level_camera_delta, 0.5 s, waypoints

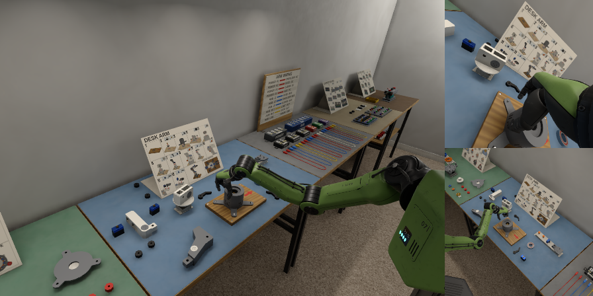R 49 718 957, 4 100 7, -62 -3 79, 35, tips 15 11 125, 16 78 126, 6 43 74, -10 40 66. Base. Camera 826, 3 46 89, 100 -6 0

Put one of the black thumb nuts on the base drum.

R461513427503459491480t501519498i501483498m500500497r500500497 B500500500
